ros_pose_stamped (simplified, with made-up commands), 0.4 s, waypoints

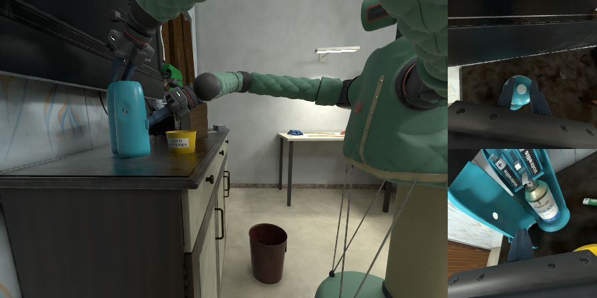R 870 218 1059, 77 41 -49, 21 -89 -40, 0. L 964 192 1191, 63 -28 -72, -41 -91 0, 28. Base. Camera 598 786 1077, 9 -98 -17, -100 -9 -2
right_pose: {position: {x: 0.8699, y: 0.2182, z: 1.0588}, orientation: {x: -0.864, y: -0.004, z: -0.446, w: 0.233}}
right_gripper: {position: 0.0000}
left_pose: {position: {x: 0.9644, y: 0.1916, z: 1.1913}, orientation: {x: 0.907, y: -0.193, z: 0.365, w: 0.078}}
left_gripper: {position: 0.0284}
base: {forward: 0.0000, left: 0.0000, turn_left: 0.000}

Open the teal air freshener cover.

right_pose: {position: {x: 0.8740, y: 0.2581, z: 1.0604}, orientation: {x: -0.830, y: -0.047, z: -0.545, w: 0.111}}
right_gripper: {position: 0.0002}
left_pose: {position: {x: 0.9658, y: 0.1917, z: 1.1756}, orientation: {x: 0.913, y: -0.194, z: 0.352, w: 0.074}}
left_gripper: {position: 0.0285}
base: {forward: -0.0001, left: 0.0000, turn_left: 0.000}
